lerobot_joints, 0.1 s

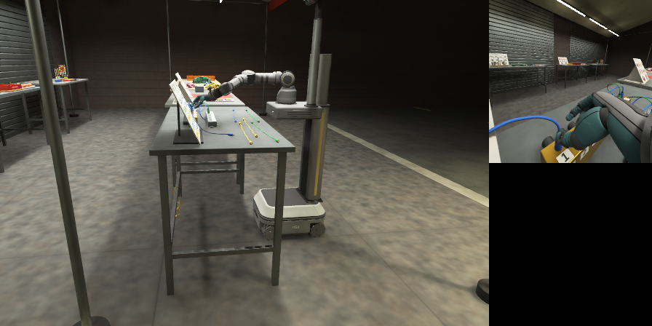R joints 16 88 79 78 -149 80 148, 681 171 941, 68 23 -70, 46 -87 16, 14, tips 13 21 105, 13 58 105, 5 37 62. Torso joints 576. Base. Camera 682 2098 1203, -15 -94 -31, -99 15 2
{"j1.pos": 15.7, "j2.pos": 87.9, "j3.pos": 78.9, "j4.pos": 77.5, "j5.pos": -149.0, "j6.pos": 79.6, "j7.pos": 148.2, "grip.pos": 17, "thumb_x.pos": 12.7, "thumb_y.pos": 20.6, "thumb_z.pos": 104.8, "index_x.pos": 12.8, "index_y.pos": 57.9, "index_z.pos": 105.5, "middle_x.pos": 4.9, "middle_y.pos": 36.6, "middle_z.pos": 62.0, "t1.pos": 575.5, "forward.pos": 0.0, "left.pos": 0.0, "turn_left.pos": 0.0}

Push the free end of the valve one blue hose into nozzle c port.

{"j1.pos": 22.6, "j2.pos": 82.3, "j3.pos": 83.6, "j4.pos": 87.1, "j5.pos": -144.7, "j6.pos": 83.9, "j7.pos": 145.2, "grip.pos": 18, "thumb_x.pos": 12.7, "thumb_y.pos": 19.9, "thumb_z.pos": 104.7, "index_x.pos": 12.6, "index_y.pos": 57.3, "index_z.pos": 105.6, "middle_x.pos": 4.7, "middle_y.pos": 36.7, "middle_z.pos": 62.2, "t1.pos": 575.9, "forward.pos": 0.0, "left.pos": 0.1, "turn_left.pos": 0.0}
